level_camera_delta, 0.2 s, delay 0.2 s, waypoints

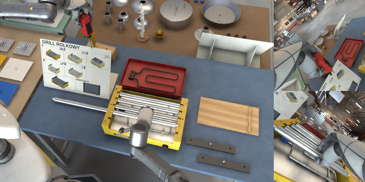R -6 1158 586, 8 96 27, 24 -28 93, 19, tips 16 33 134, 25 67 135, 7 68 135, -12 67 132. L -271 801 902, 0 100 0, -66 0 -75, 36, tips 14 -24 134, 26 -75 135, 7 -76 135, -11 -47 60. Base. Camera 1280, -3 84 54, 100 4 0

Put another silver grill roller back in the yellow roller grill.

R501509500500500501486t501527490i498486495m499494498r500496499 L500499499500499500485t506463487i497518495m499519493r500501500 B500501500
